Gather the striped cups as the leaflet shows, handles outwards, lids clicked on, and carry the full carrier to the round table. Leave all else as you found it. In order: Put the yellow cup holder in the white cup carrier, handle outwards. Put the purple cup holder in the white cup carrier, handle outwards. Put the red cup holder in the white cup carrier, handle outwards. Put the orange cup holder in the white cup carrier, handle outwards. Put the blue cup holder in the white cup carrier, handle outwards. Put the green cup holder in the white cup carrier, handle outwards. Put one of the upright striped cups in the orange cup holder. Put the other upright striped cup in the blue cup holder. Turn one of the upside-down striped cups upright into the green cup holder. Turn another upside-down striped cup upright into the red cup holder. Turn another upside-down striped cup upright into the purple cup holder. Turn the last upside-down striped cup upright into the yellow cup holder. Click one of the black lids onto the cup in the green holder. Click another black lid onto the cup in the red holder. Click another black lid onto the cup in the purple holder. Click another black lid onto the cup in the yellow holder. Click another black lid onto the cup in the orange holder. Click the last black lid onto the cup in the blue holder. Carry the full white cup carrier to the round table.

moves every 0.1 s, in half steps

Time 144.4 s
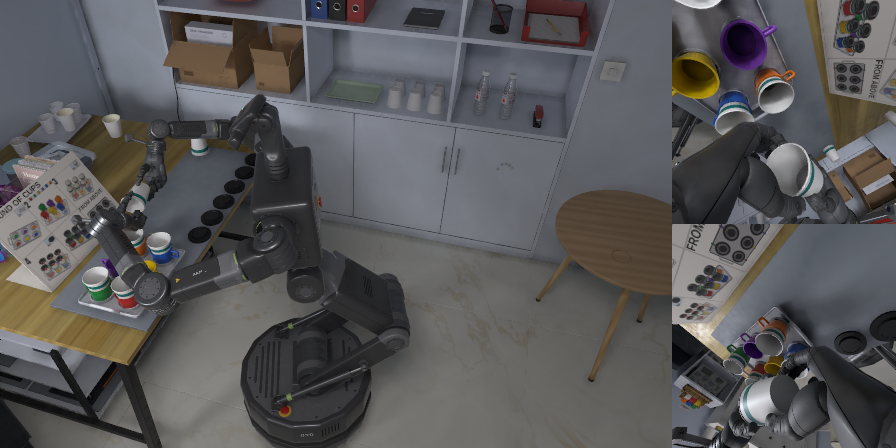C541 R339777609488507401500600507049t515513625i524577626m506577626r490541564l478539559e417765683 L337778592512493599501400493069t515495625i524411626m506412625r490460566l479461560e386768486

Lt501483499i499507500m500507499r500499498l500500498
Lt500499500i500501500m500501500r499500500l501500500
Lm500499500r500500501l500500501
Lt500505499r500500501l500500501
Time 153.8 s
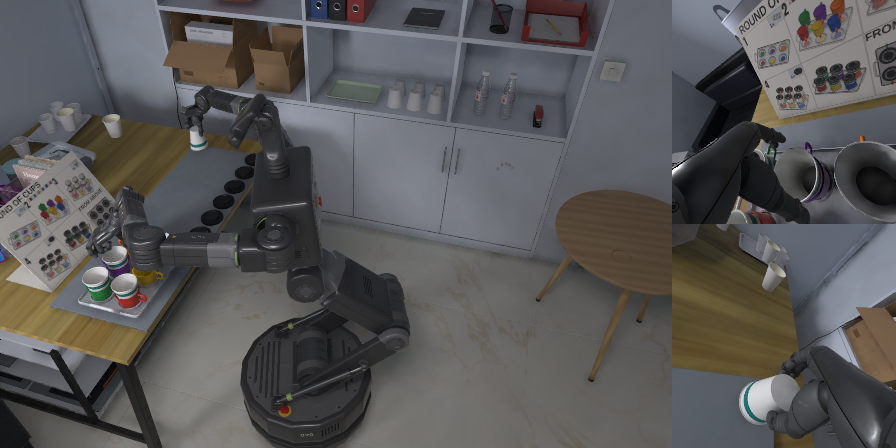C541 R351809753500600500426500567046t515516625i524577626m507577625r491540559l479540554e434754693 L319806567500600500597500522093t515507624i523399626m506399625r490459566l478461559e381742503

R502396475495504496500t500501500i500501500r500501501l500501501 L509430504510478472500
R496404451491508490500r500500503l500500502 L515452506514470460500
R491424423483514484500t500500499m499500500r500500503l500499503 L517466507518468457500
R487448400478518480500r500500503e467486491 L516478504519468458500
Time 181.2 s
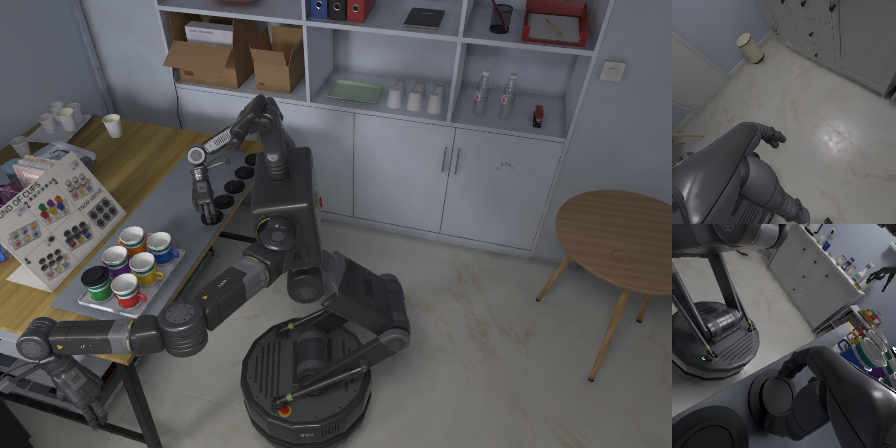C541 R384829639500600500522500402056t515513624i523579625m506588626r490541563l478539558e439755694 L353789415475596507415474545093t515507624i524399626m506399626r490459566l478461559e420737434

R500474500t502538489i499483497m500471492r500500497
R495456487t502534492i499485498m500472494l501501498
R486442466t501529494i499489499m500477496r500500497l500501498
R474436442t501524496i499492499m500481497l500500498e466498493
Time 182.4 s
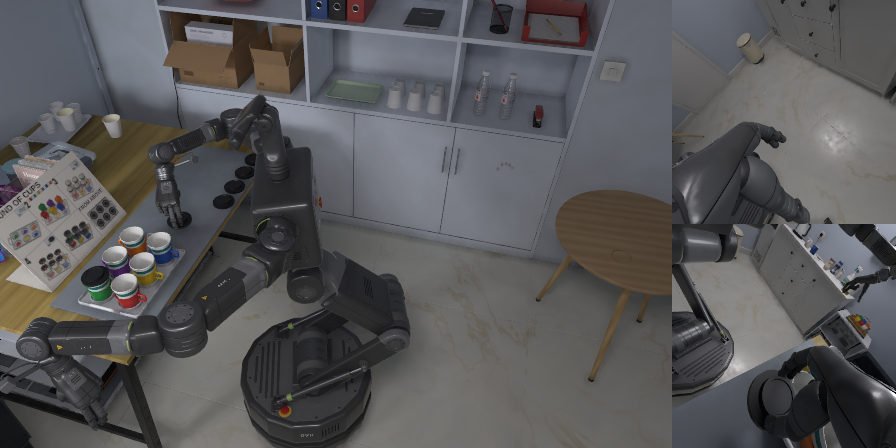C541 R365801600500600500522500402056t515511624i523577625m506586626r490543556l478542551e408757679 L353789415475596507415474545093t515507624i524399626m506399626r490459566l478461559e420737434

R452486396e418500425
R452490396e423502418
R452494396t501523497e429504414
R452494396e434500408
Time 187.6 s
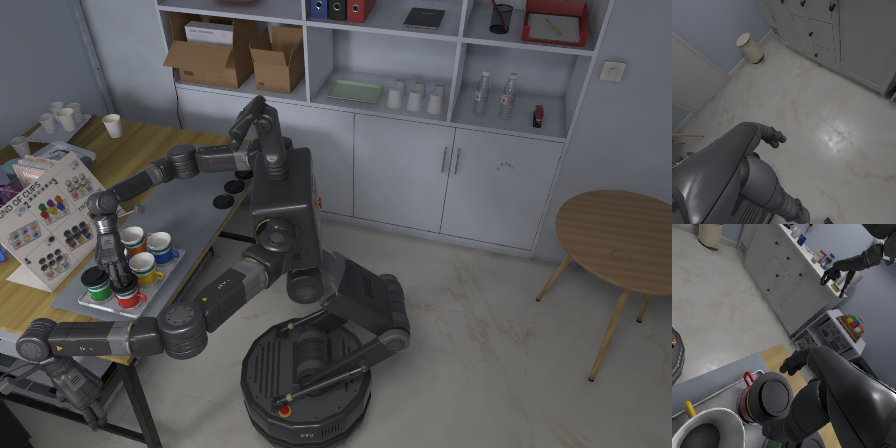C541 R339801539499600500522500402073t515503625i524589626m507594626r490541559l478541554e377757624 L353789415475596507415474545093t515507624i524399626m506399626r490459566l478461559e421737434

R542490602498498499500m500497500r500499505l501498505e522502604
R548500609m500498500r500499505e531504608
R550504609501496498500r500501503
R550504609r500500502l500500502
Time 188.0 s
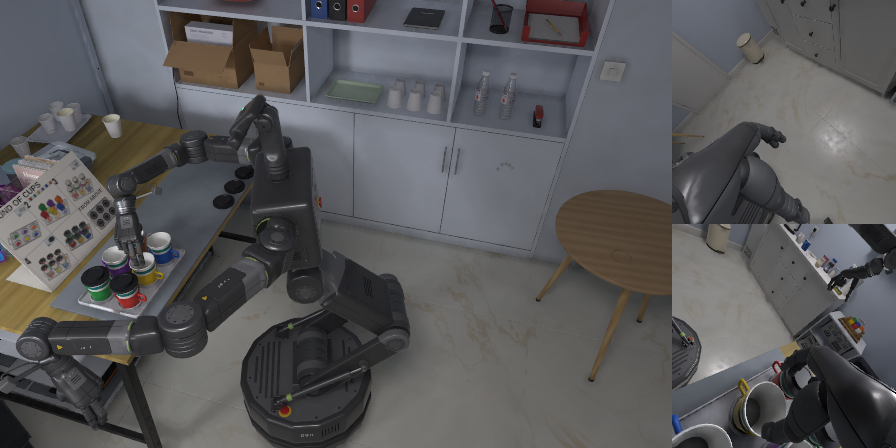C541 R346800557499600499523499403075t515502625i524591626m507592626r490540564l479539558e383758647 L353789415475596507415474545093t515507624i524399626m506399626r490459566l478461559e421737434

R548502609l500500501
R547504611501498498500
R547504611e563496589
R547504611501498498500e569492585
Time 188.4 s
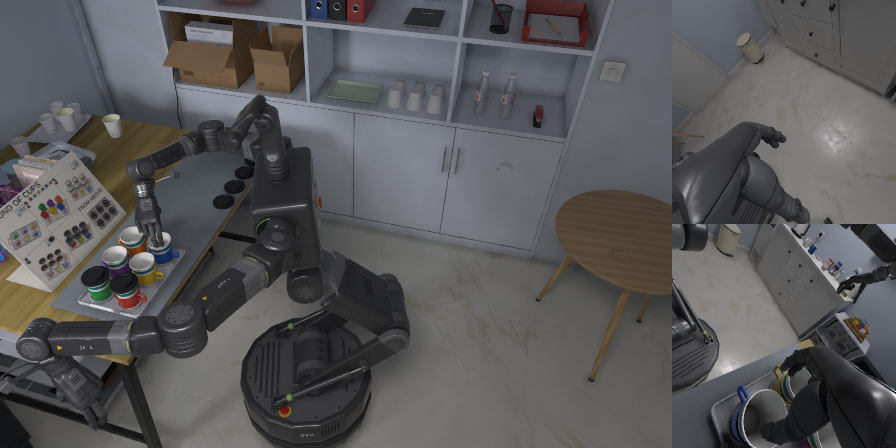C541 R357801582499600500525500403075t515502624i524591626m507592626r490540566l479539559e395758666 L353789415475596507415474545093t515507624i524399626m506399626r490459566l478461559e420737434

R548502609501496498500e574492578
R547506611e579494572
R547512611e583492567
R546518608501498498500
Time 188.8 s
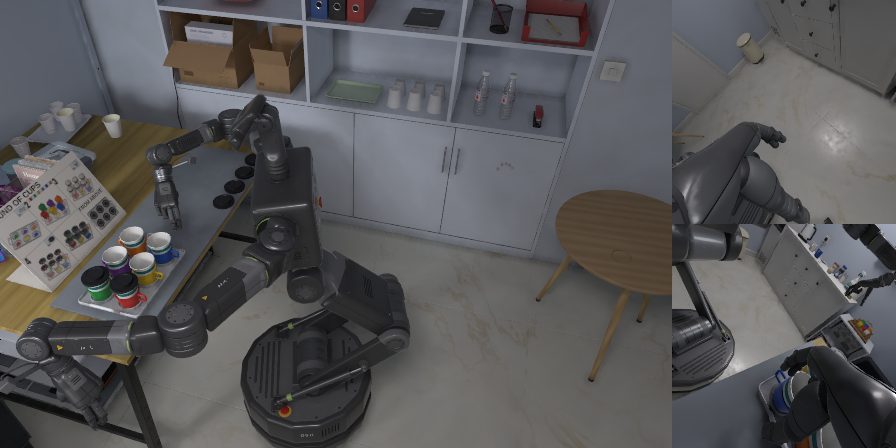C541 R365802601499600500526500403075t515502624i524591626m507592626r490540566l479539559e411757681 L353789415475596507415474545093t515507624i524399626m506399626r490459566l478461559e420737434

R545520605
R544522607500498500500
R545524605500498500500
R547526606
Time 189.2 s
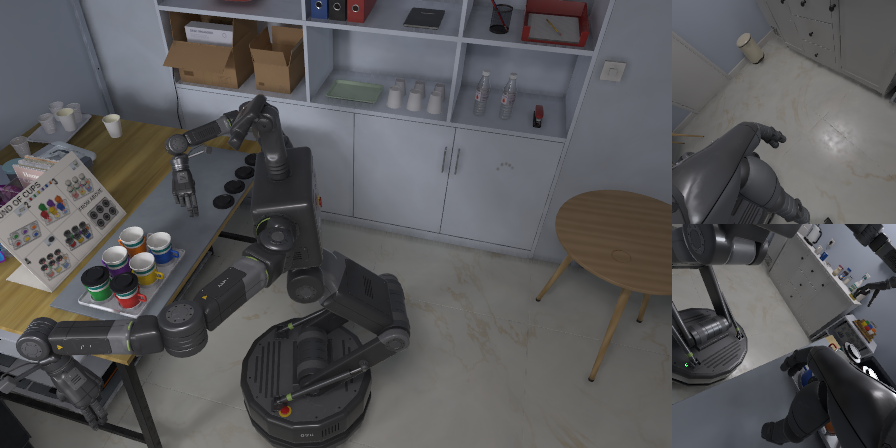C541 R375807626499600500527500404075t515502624i524591626m507592626r490540566l479539559e429754691 L353789415475596507415474545093t515507624i524399626m506399626r490459566l478461559e420737434

R546526603501498498500
R545526605501496498500
R544526603
R543524600
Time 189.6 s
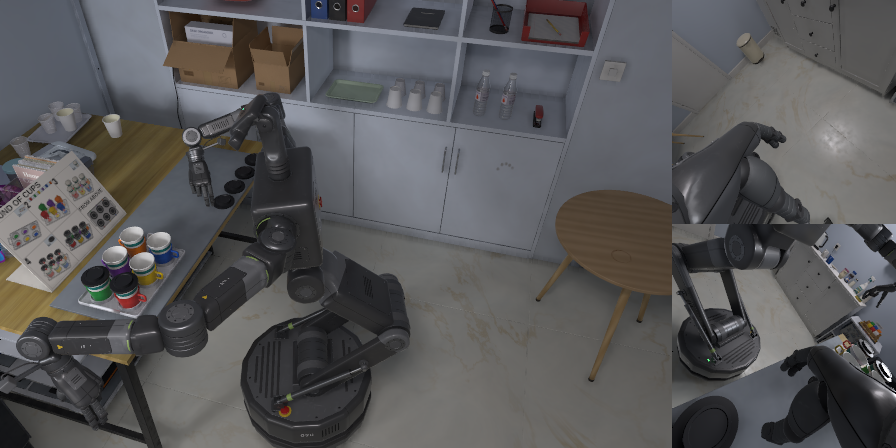C541 R383812644500600500529500404075t515502624i524591626m507592626r490540566l479539559e443750695 L353789415475596507415474545093t515507624i524399626m506399626r490459566l478461559e420737434

R539522588500498500500
R532516569
R522512550
R512506529
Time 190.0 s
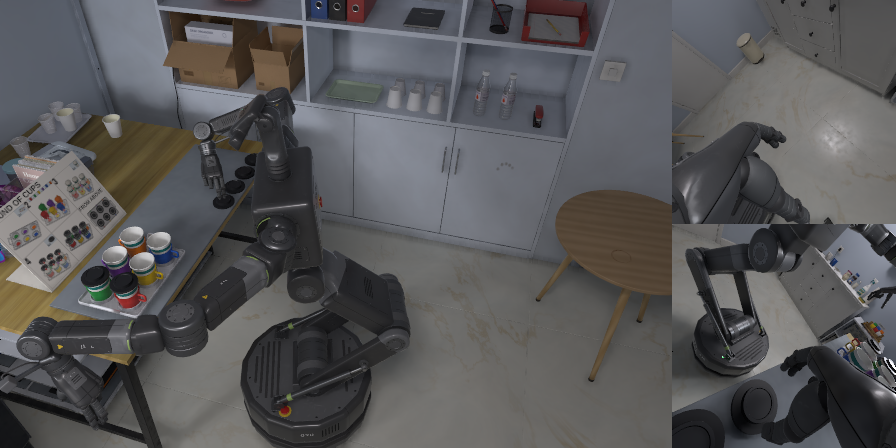C541 R391816662500600499530499405075t515502624i524591626m507592626r490540566l479539559e451746696 L353789415475596507415474545093t515507624i524399626m506399626r490459566l478461559e420737434

R504502510
hold
hold
R500512500
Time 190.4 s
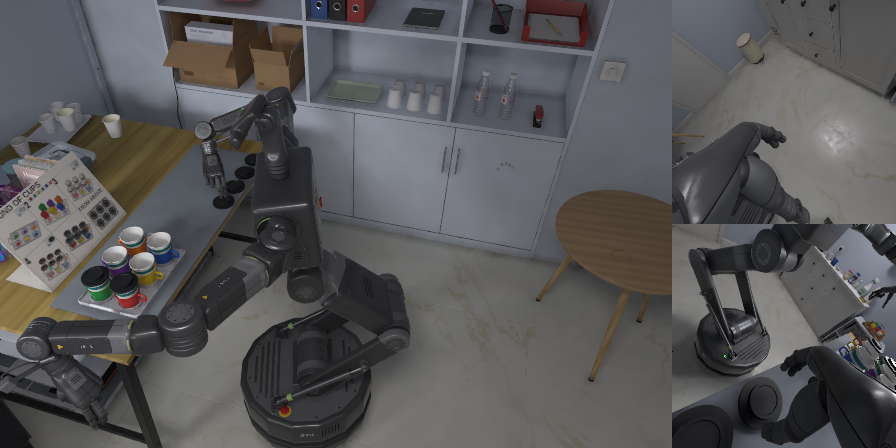C541 R391817663500600499530500405075t515502624i524591626m507592626r490540566l479539559e452746697 L353789415475596507415474545093t515507624i524399626m506399626r490459566l478461559e420737434

R500528500
R503544499
R503550499502500501500
R501544498
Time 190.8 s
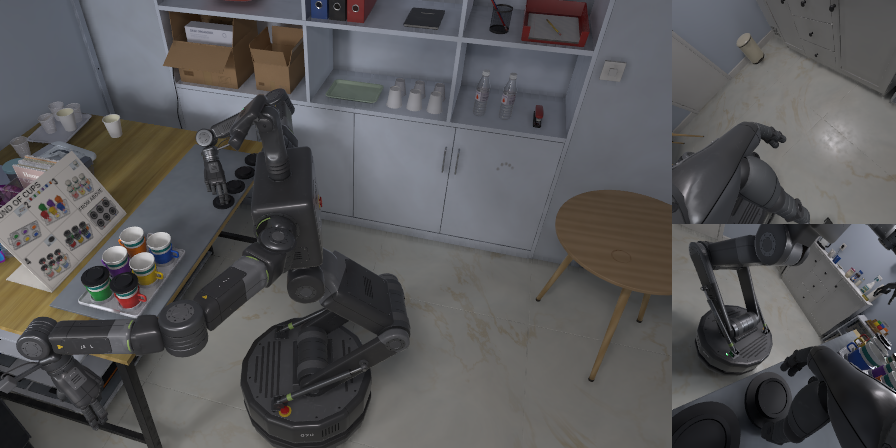C541 R391826663500600500530500405075t515502624i524591626m507592626r490540566l479539559e450747696 L353789415475596507415474545093t515507624i524399626m506399626r490459566l478461559e420737434

R500534500
R500516500500500500500
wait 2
Rt500502500i500498500m500497500
R502498501t500508500i500493500m500492500
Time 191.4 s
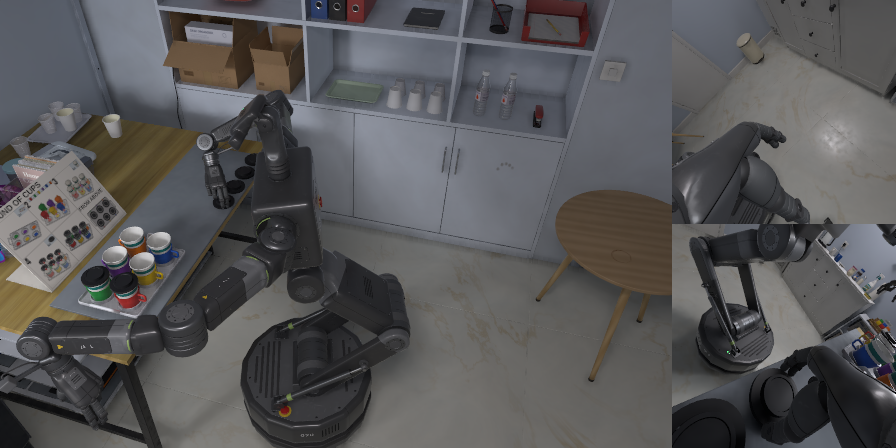C541 R391829663500600500530500405074t515502624i524591626m507591626r490540566l479539559e448749696 L353789415475596507415474545093t515507624i524399626m506399626r490459566l478461559e420737434

Rt500512500i500489500m500489500
Ri500496500m500496499l500500499
Rt501523498i499491500m500489498r500500498l500500498
Rt502537492i499485498m499481495r500500497l501500497
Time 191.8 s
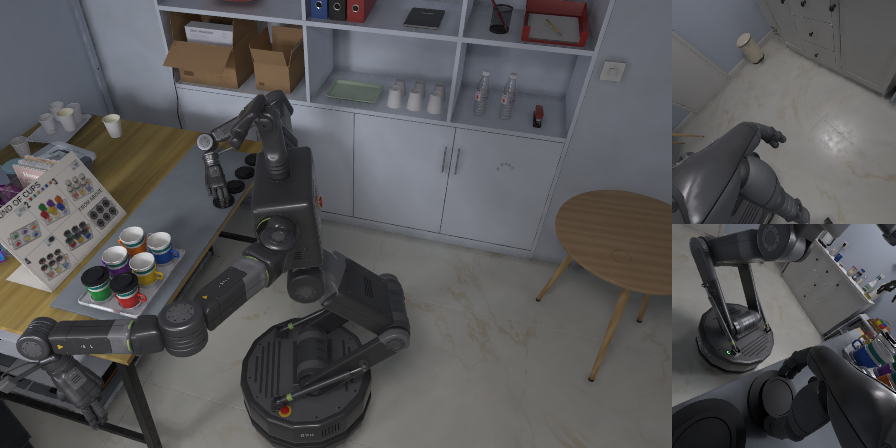C541 R391829663500600500530500405059t515510625i523583626m506586626r490540565l478539559e448749696 L353789415475596507415474545093t515507624i524399626m506399626r490459566l478461559e420737434

R501496498t503540490i499482498m499479495r500500497
R501484498t503537489i499478496m500481496r500500497l501501497
R497466497500502500500t502528493i499483497m500484497r500500497
R482452480500510500500t501519496i499488498m500489498r500500497l500500498
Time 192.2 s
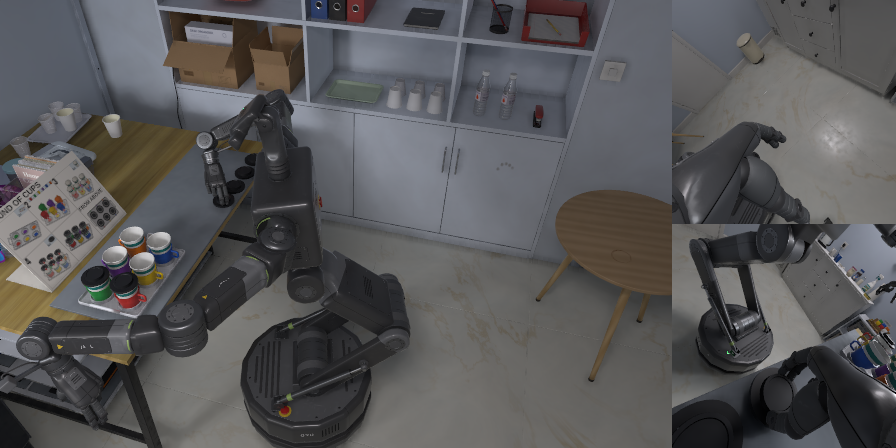C541 R391826663500600500530500405050t515516624i524581626m506580625r490540561l479540555e449748696 L353789415475596507415474545093t515507624i524399626m506399626r490459566l478461559e420737434

R465448455500518500500t501513498i498491499m500492499r500500497l500500498
R445452434500528500500t501510499i499494500m500495500l500500498
R433458420500534500500t501508499i499496500m500497500r500501498l500501498
R430462417500536500500t501506500i499497500m500498500
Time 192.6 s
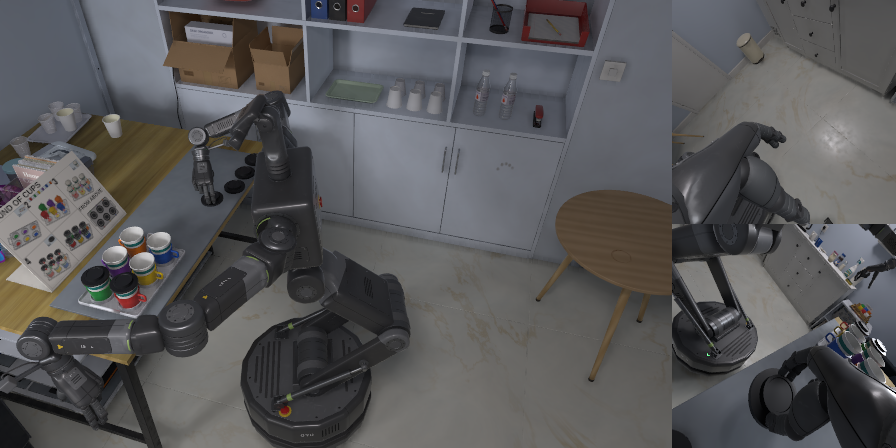C541 R381817651500600501513500401052t515514624i524581626m506580626r490540558l479540552e445749696 L353789415475596507415474545093t515507624i524399626m506399626r490459566l478461559e420737434

R429462414500536500500t501505500r499502500l500501500e450514490
R429464414499536502500t501504500i500498500m500499500r499501501l500500501
R429464414499536502500t501503500r500501502l500500502
R429464414499538502500t500504500i500497500r500500502l501499502
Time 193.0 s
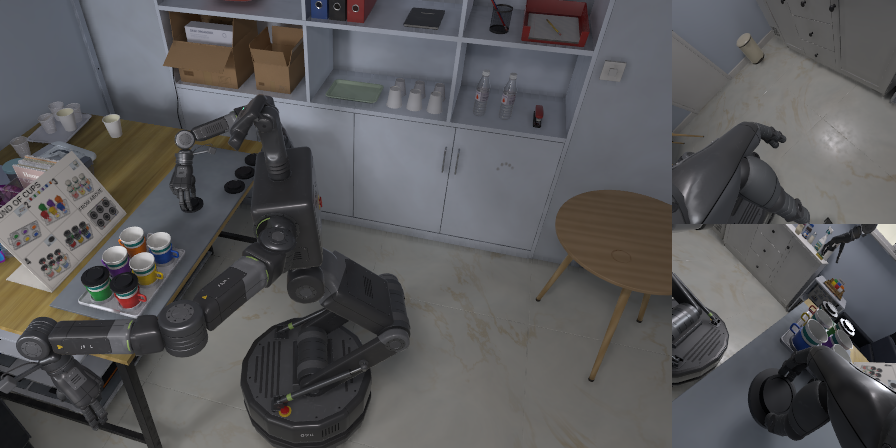C541 R366810634500600501488501401053t516513625i524581626m506581626r490541559l478541553e434753693 L353789415475596507415474545093t515507624i524399626m506399626r490459566l478461559e420737434

R430464417500538500500t500506499i499496499m500498499
R429464414499538502500t500509499i499495499m500496499
R431466415499536502500t501510499r500501498l500501499
R431468415499536502500l500501498e427498461
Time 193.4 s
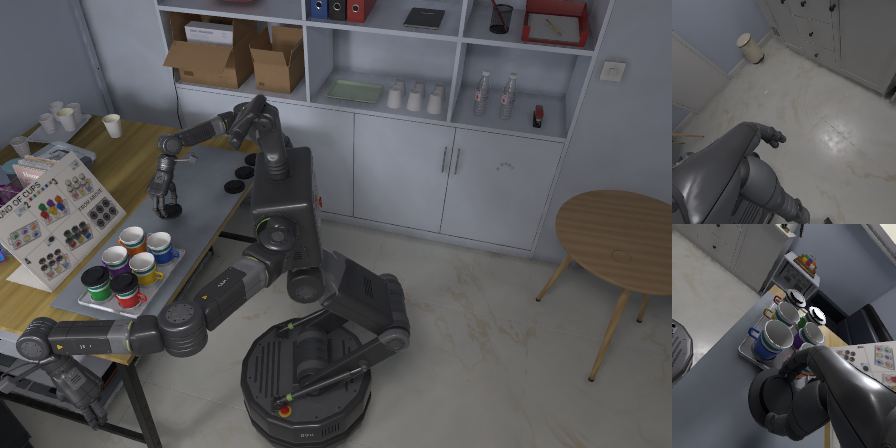C541 R352803617500600501463501407052t515513624i523580625m506580625r490542560l479540554e420755687 L353789415475596507415474545093t515507624i524399626m506399626r490459566l478461559e420737434

R429472414500538500500t500508500r500501498
R429478414500538500500t500507500i500496500m500497500
R427484414499538502500m500498500
R428490412499538502500t500506499i500497500
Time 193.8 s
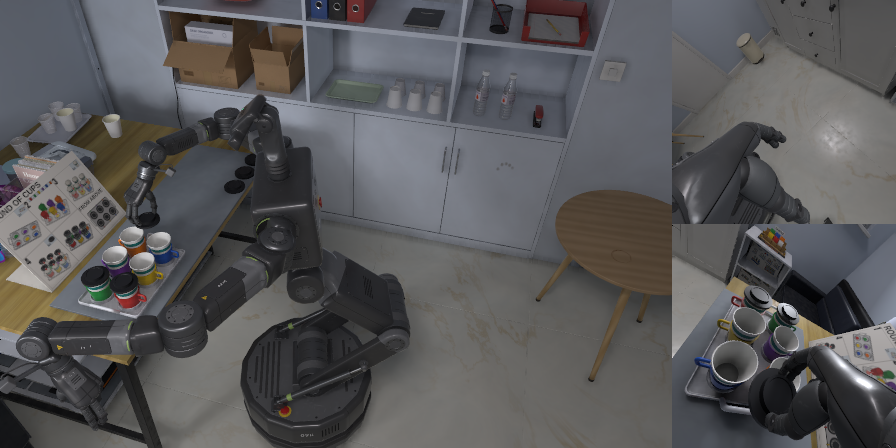C541 R339799601501600501443501418052t515513625i523581625m506580625r490542558l479541552e403755676 L353789415475596507415474545093t515507624i524399626m506399626r490459566l478461559e420737434

R426492411499538502500t500505499r500499501l500500501
R427492414499540502500
R429492416501538503500r500499502l500499502e433488410
R436494424502534501500t501507500i499496500r500500501
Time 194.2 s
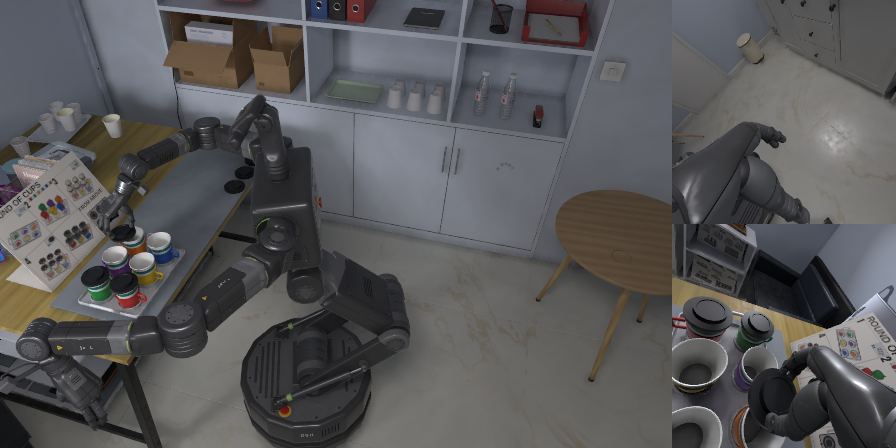C541 R324797583500600500423500436053t515513624i524581625m506580626r490541559l478541553e389754659 L353789415475596507415474545093t515507624i524399626m506399626r490459566l478461559e420737434

R443494433500530500500l501500500
R459496453499524502500r500501499
R472496469499516502500
R488498488t500506499
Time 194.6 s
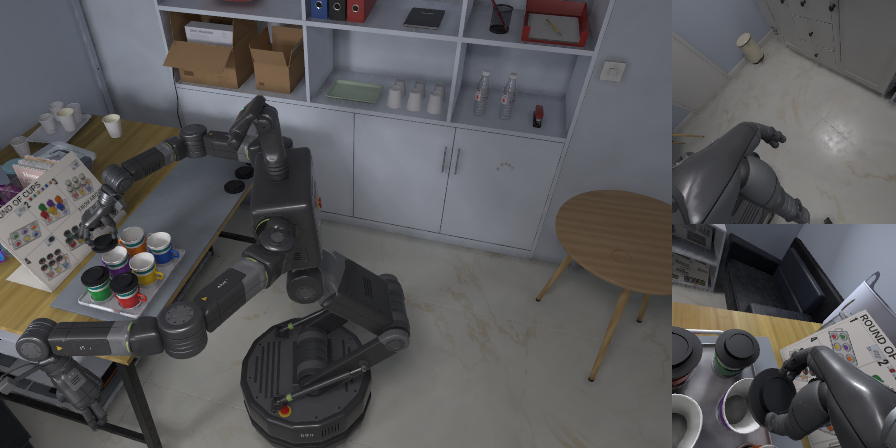C541 R313797570500600500413500451052t516513625i523581626m506580626r490542559l479540554e382752645 L353789415475596507415474545093t515507624i524399626m506399626r490459566l478461559e421737434

R497498497500504500500m501498499
hold
hold
Rt500508500m500497500
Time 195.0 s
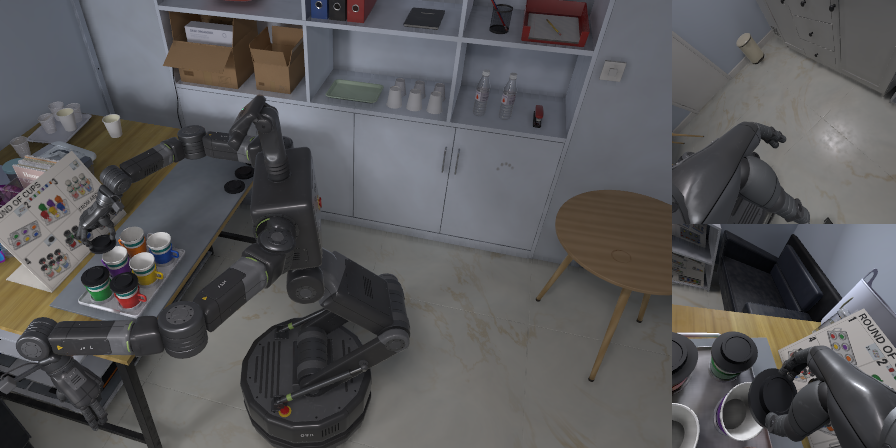C541 R312797569500600500411500454052t515513624i523581626m507581625r490542559l479541554e381752644 L353789415475596507415474545093t515507624i524399626m506399626r490459566l478461559e421737434

Rt500509500i500495500m500496500r500500499l500500499
Rr500500498l500501499
R503498503t501508499l500501499
R502498505t501506499i499496499m500497499
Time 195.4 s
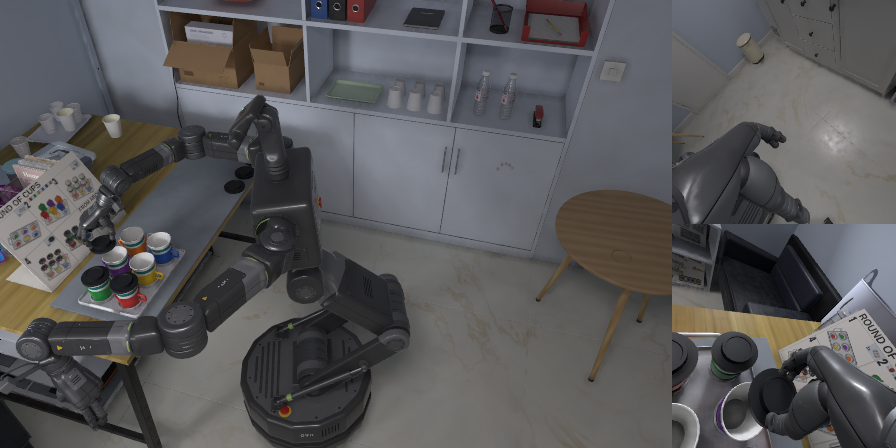C541 R312797569500600500411500454052t515514625i524581626m507580625r490542558l479541553e381752644 L353789415475596507415474545093t515507624i524399626m506399626r490459566l478461559e421737434

Rt501505499i499497499m500498499r499500501
Rt500505500l500499501
Rr500500502l500499502
Rt500508500i500496500m500497500r500500501l500499501
R509502499t501510499i500495500r500500499l500500499
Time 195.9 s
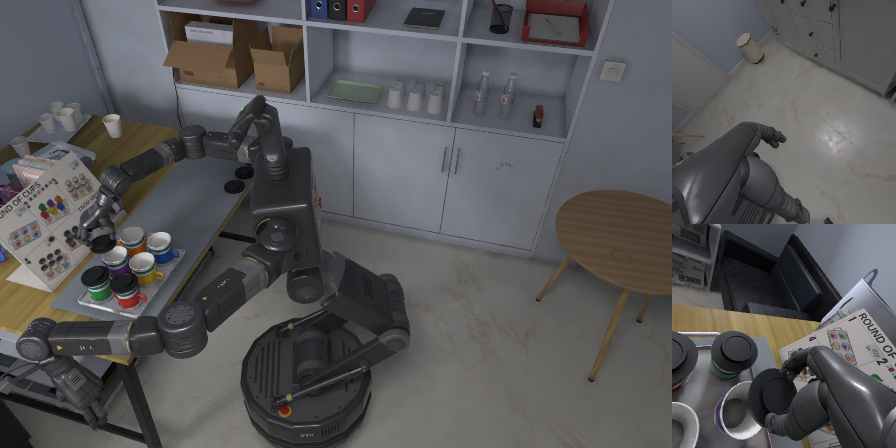C541 R312797569500600500411500454052t515513625i523581625m507580625r490542559l478540554e381752644 L353789415475596507415474545093t515507624i524399626m506399626r490459566l478461559e421737434

R519506497t501510499m500496500r500501498l500501498
R530514495t501509499i499495500r500501498
R537520494t500507499i499496500m500496499
R535524493t500506500m500497500l501500500
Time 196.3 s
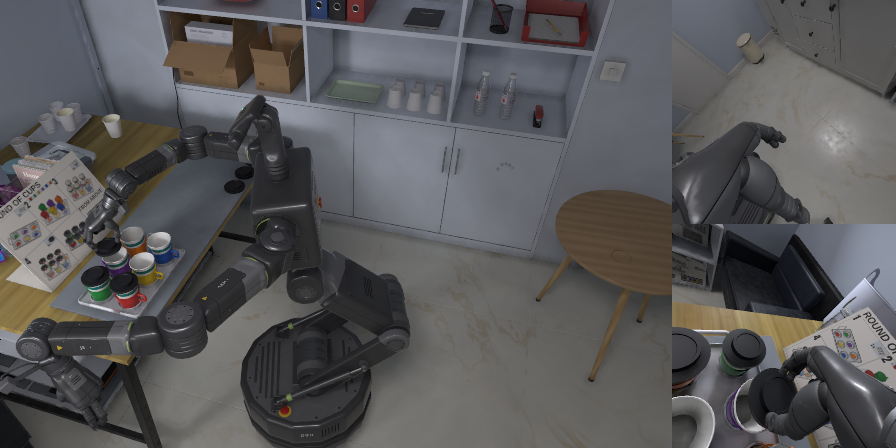C541 R317800568500600500411500454052t515514624i523581625m507580625r490543557l478541552e382754646 L353789415475596507415474545093t515507624i524399626m506399626r490459566l478461559e421737434

R521524496t500505500i499497500r500499501l501499501
R509524499m500498500r500499502l501499502
R504520502
R502518501t501507499i500496499e499502497
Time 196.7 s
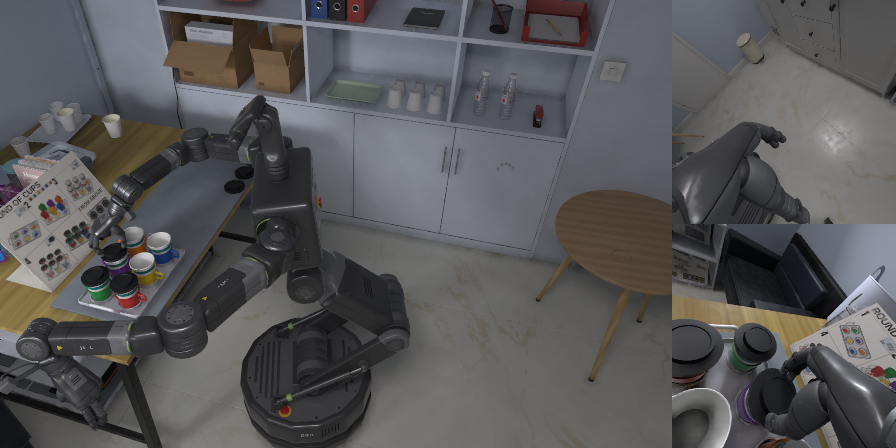C541 R320804567500600500411500454053t515513625i523581626m506580626r490542559l479540553e383757646 L353789415475596507415474545093t515507624i524399626m506399626r490459566l478461559e420737434

R502518501t501508499i500495499m500497499
R501520503t501507499r500500499l500500499
R503524503i499496500
R503528503t500507500
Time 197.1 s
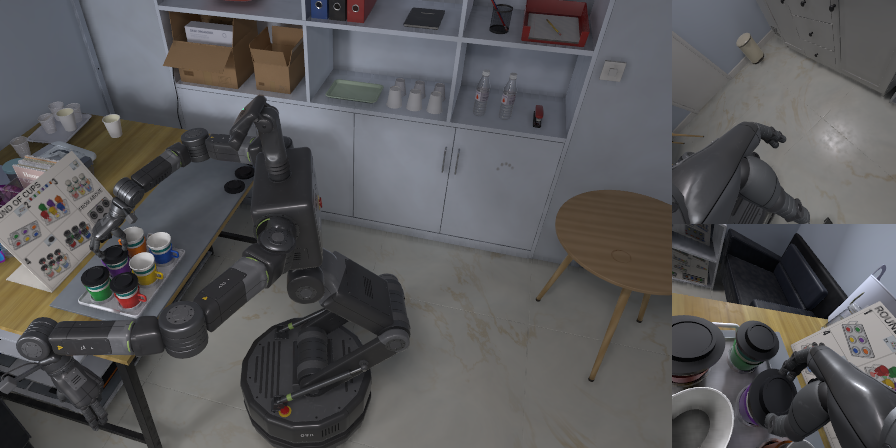C541 R319807567499600500411499454052t515512624i523580625m506580625r490542559l478540553e383757646 L353789415475596507415474545093t515507624i524399626m506399626r490459566l478461559e420737434

R503528503t500509500
R503518503503500499500i500497500m500496500l500501500
R503502503r500501499l500501499
R503490503
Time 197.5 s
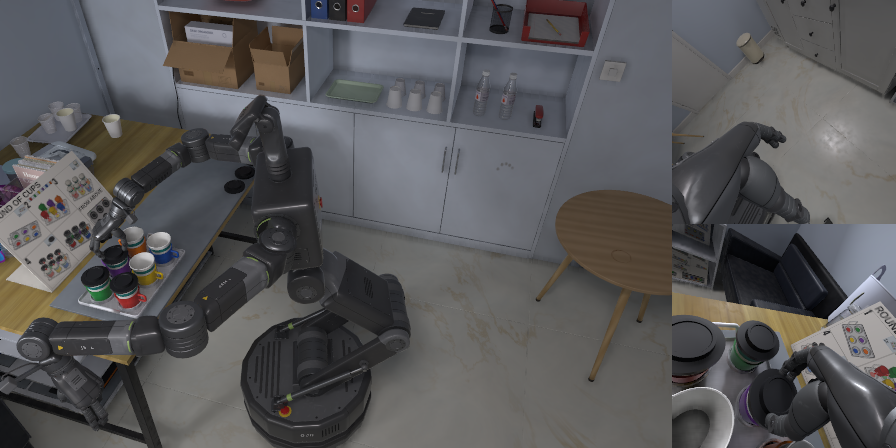C541 R319807567500600500411500454052t515513624i523580625m506580625r490542558l478541553e383757646 L353789415475596507415474545093t515507624i524399626m506399626r490459566l478461559e420737434

R503478503
R503474503t500507500
Rt500506500i500497500m500497500l501500501
Rt500505500i500498500r500499501l501499501
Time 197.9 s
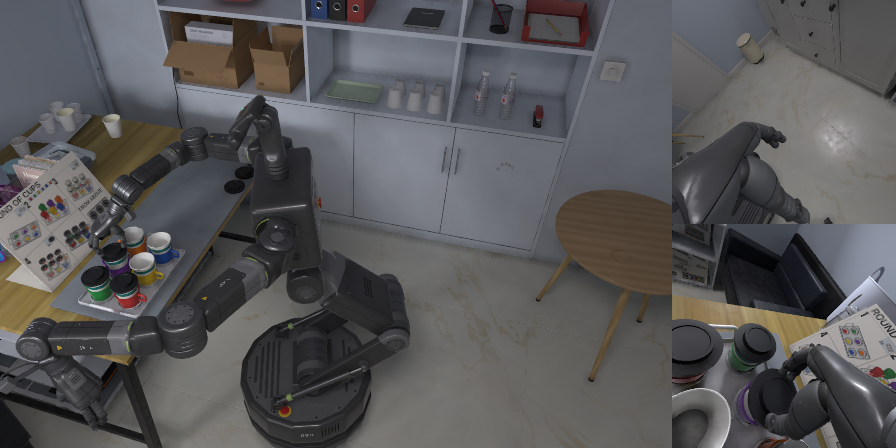C541 R320804567500600501411500454052t515513625i524580625m506580625r490543558l478541552e383756646 L353789415475596507415474545093t515507624i524399626m506399626r490459566l478461559e421737434

Rt500506499i500497500r500499502l501499502
Rt500507499m500496499
Rr499500500l500501500
R504506502t500503500i500498500m500498500r500500499l500500499
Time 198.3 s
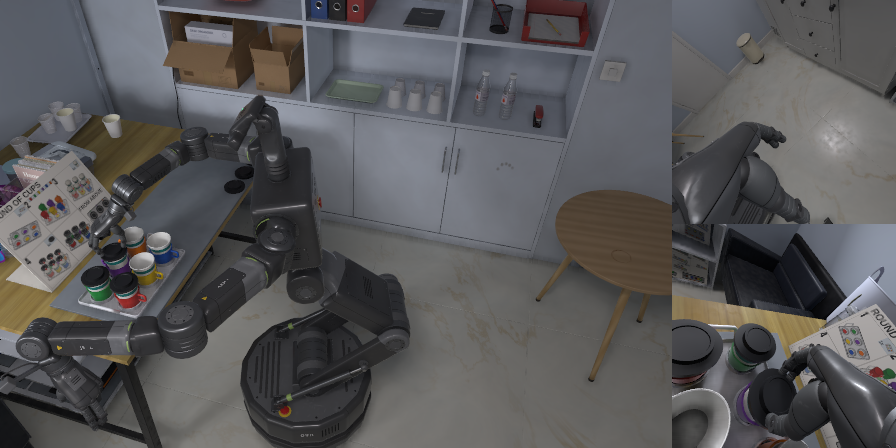C541 R319804567500600501411500454052t515513624i524580625m506580625r490542559l479540554e383756646 L353789415475596507415474545093t515507624i524399626m506399626r490459566l478461559e420737434

R504516502t500500501i500501500m500501500
R504518502t500499500
R501508503t500498500i500502500m500502500
R501488503t500498500i500503500m500503500
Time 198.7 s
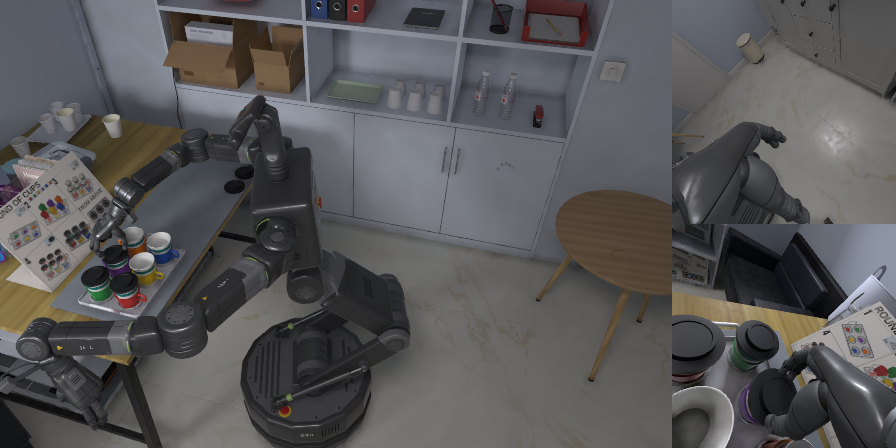C541 R320806567500600501411500454055t515511625i524582625m506581626r490542558l479540553e383757646 L353789415475596507415474545093t515507624i524399626m506399626r490459566l478461559e421737434

R503468503t500496500i500504500m500504500
R518462525t500492500i500509500m500510500r500500502l500499503
R536466554i500507500m500508500r500500504l500499504e525480556
R553480582l500499503e544486583
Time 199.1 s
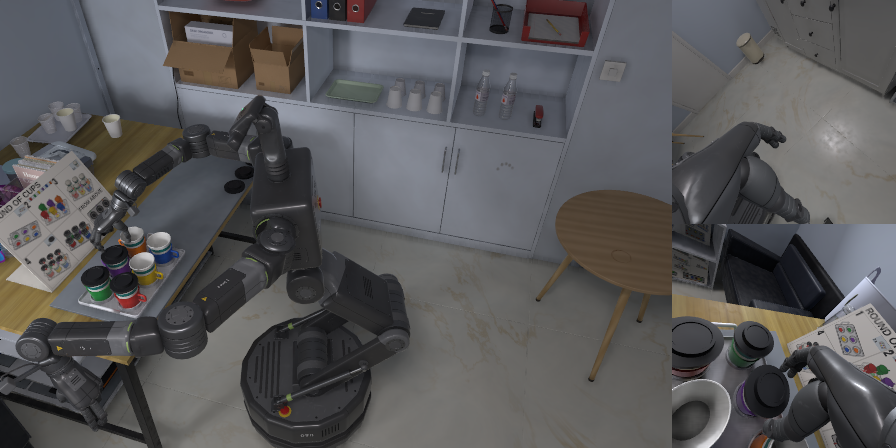C541 R323801572499600501411500454071t515504625i524590626m506590626r490541561l478539555e385754652 L353789415475596507415474545093t515507624i524399626m506399626r490459566l478461559e421737434

R562492595498500499500r500500503e557494593
R569504600l501500502e568500593
R570506603r500500502
R569504600
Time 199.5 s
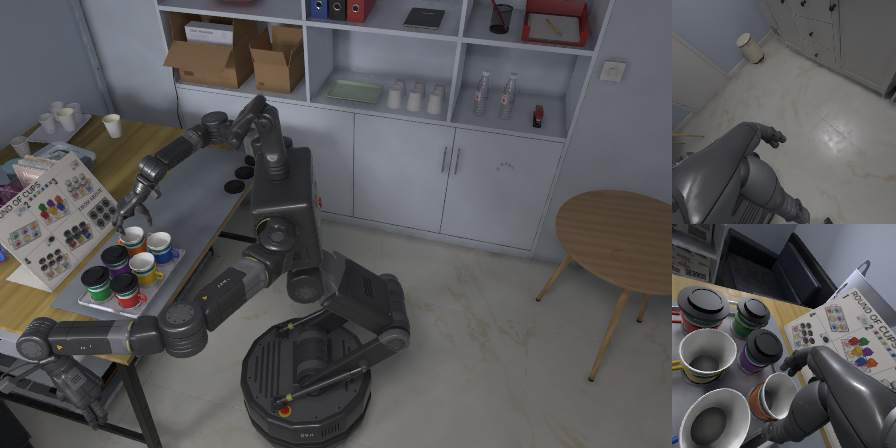C541 R335800591499600500411499454074t515502625i524591626m506591626r490541564l479539558e398753671 L353789415475596507415474545093t515507624i524399626m506399626r490459566l478461559e420737434

R568506602r500499502l500500502
R568510602
R566512601
R566514601
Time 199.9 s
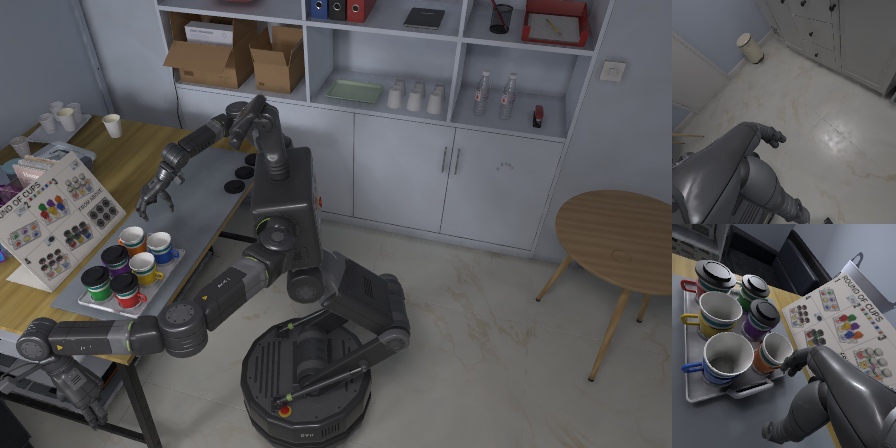C541 R349802611499600500411499454074t515502625i524591626m506591626r490540566l479539560e418753686 L353789415475596507415474545093t515507624i524399626m506399626r490459566l478461559e420737434

R566516601
R567518599
R567518599
R566518597
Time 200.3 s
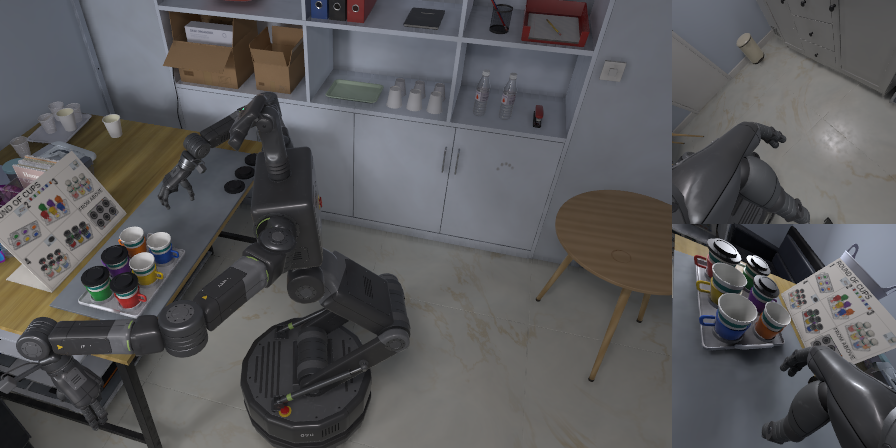C541 R362806631499600500411499454074t515502625i524591626m506591626r490540566l479539560e442749695 L353789415475596507415474545093t515507624i524399626m506399626r490459566l478461559e420737434

R567518599
R567518599
R567518599e606474496
R567518599
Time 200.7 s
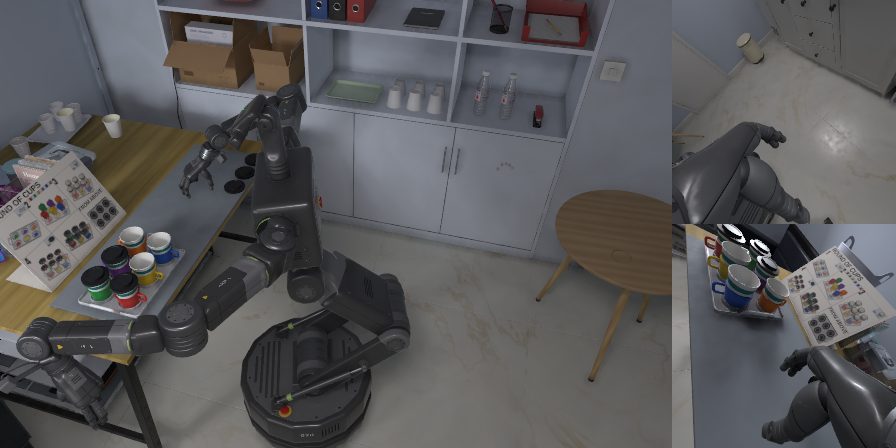C541 R376810652500600500411500454074t515502625i524591626m506591626r490540566l479539560e465742696 L353789415475596507415474545093t515507624i524399626m506399626r490459566l478461559e420737434

R565518598
R565518598
R565518600
R559516592e560504481
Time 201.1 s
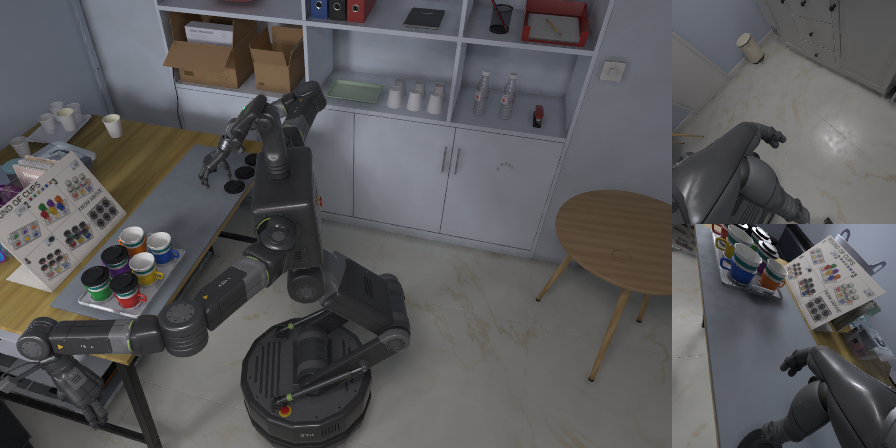C541 R389814672500600500411499454074t515502625i524591626m506591626r490540566l479539560e481738693 L353789415475596507415474545093t515507624i524399626m506399626r490459566l478461559e420737434

R554516583e550514484
R542512565
R531508545
R516504524
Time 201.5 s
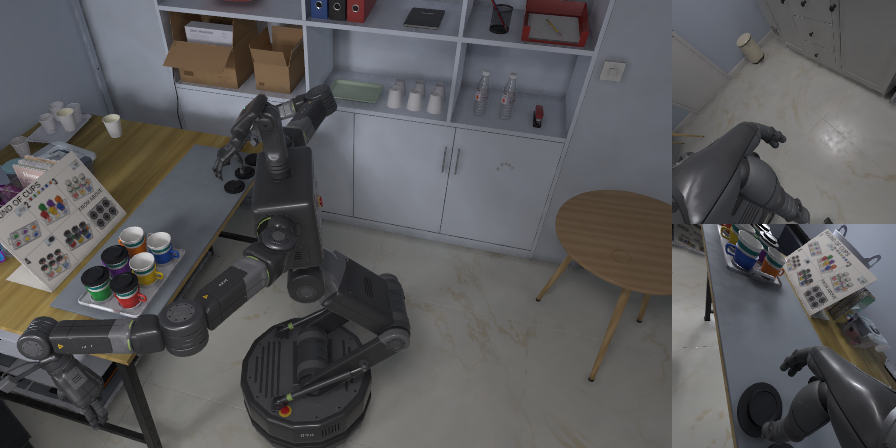C541 R398816685499600500411499454074t515502625i524591626m506591626r490540566l479539560e489741690 L353789415475596507415474545093t515507624i524399626m506399626r490459566l478461559e420737434

R507502509
hold
hold
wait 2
R498498499
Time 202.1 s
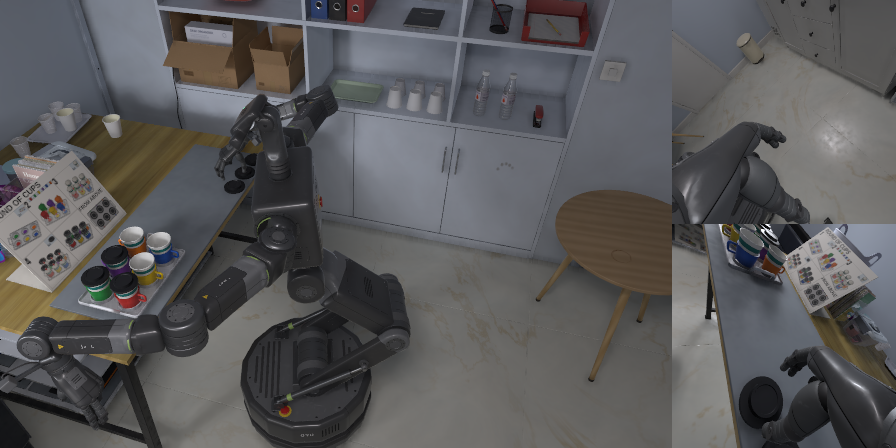C541 R399817687500600500411500454074t515502625i524591626m506591626r490540566l479539560e490741690 L353789415475596507415474545093t515507624i524399626m506399626r490459566l478461559e420737434

R496498498
hold
hold
hold
R498512499
